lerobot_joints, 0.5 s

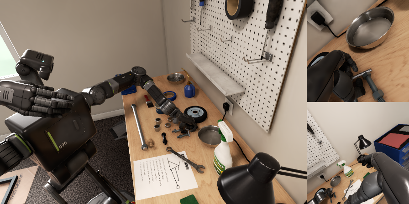R joints 123 43 -46 117 99 -88 115, 285 -51 563, 10 82 -56, 99 -12 1, 96, tips 15 -12 123, 21 106 124, 4 106 125, -13 107 122, -28 104 102. L joints 21 84 -40 110 39 -60 83, 411 494 -3, 3 -4 -100, -75 -66 0, 8, tips 17 -30 106, 18 -64 108, 6 -44 74, -10 -40 66, -21 -39 60. Torso joints 324. Camera 795 -272 821, -52 65 -56, 83 55 -13
{"right_j1.pos": 122.9, "right_j2.pos": 43.2, "right_j3.pos": -45.8, "right_j4.pos": 116.8, "right_j5.pos": 98.6, "right_j6.pos": -87.8, "right_j7.pos": 115.3, "right_grip.pos": 100, "right_thumb_x.pos": 14.9, "right_thumb_y.pos": -12.0, "right_thumb_z.pos": 123.1, "right_index_x.pos": 21.1, "right_index_y.pos": 105.6, "right_index_z.pos": 124.2, "right_middle_x.pos": 3.9, "right_middle_y.pos": 106.3, "right_middle_z.pos": 125.3, "right_ring_x.pos": -12.6, "right_ring_y.pos": 106.7, "right_ring_z.pos": 121.6, "right_little_x.pos": -28.2, "right_little_y.pos": 104.3, "right_little_z.pos": 102.2, "left_j1.pos": 20.9, "left_j2.pos": 83.7, "left_j3.pos": -40.0, "left_j4.pos": 110.0, "left_j5.pos": 39.1, "left_j6.pos": -60.3, "left_j7.pos": 83.1, "left_grip.pos": 9, "left_thumb_x.pos": 17.4, "left_thumb_y.pos": -30.4, "left_thumb_z.pos": 106.4, "left_index_x.pos": 18.0, "left_index_y.pos": -63.7, "left_index_z.pos": 107.8, "left_middle_x.pos": 6.2, "left_middle_y.pos": -43.6, "left_middle_z.pos": 74.3, "left_ring_x.pos": -9.7, "left_ring_y.pos": -40.1, "left_ring_z.pos": 66.3, "left_little_x.pos": -21.5, "left_little_y.pos": -39.2, "left_little_z.pos": 59.8, "t1.pos": 323.7}

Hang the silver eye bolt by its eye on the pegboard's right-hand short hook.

{"right_j1.pos": 123.0, "right_j2.pos": 43.1, "right_j3.pos": -45.8, "right_j4.pos": 116.7, "right_j5.pos": 98.6, "right_j6.pos": -87.8, "right_j7.pos": 115.3, "right_grip.pos": 100, "right_thumb_x.pos": 14.9, "right_thumb_y.pos": -12.0, "right_thumb_z.pos": 123.1, "right_index_x.pos": 21.1, "right_index_y.pos": 105.6, "right_index_z.pos": 124.2, "right_middle_x.pos": 3.9, "right_middle_y.pos": 106.3, "right_middle_z.pos": 125.3, "right_ring_x.pos": -12.6, "right_ring_y.pos": 106.7, "right_ring_z.pos": 121.6, "right_little_x.pos": -28.2, "right_little_y.pos": 104.3, "right_little_z.pos": 102.2, "left_j1.pos": 20.6, "left_j2.pos": 83.1, "left_j3.pos": -40.3, "left_j4.pos": 109.5, "left_j5.pos": 38.3, "left_j6.pos": -60.0, "left_j7.pos": 83.4, "left_grip.pos": 3, "left_thumb_x.pos": 17.3, "left_thumb_y.pos": -35.6, "left_thumb_z.pos": 106.9, "left_index_x.pos": 18.0, "left_index_y.pos": -59.4, "left_index_z.pos": 108.2, "left_middle_x.pos": 6.2, "left_middle_y.pos": -44.2, "left_middle_z.pos": 74.2, "left_ring_x.pos": -10.4, "left_ring_y.pos": -40.1, "left_ring_z.pos": 65.6, "left_little_x.pos": -21.3, "left_little_y.pos": -39.2, "left_little_z.pos": 60.1, "t1.pos": 323.6}
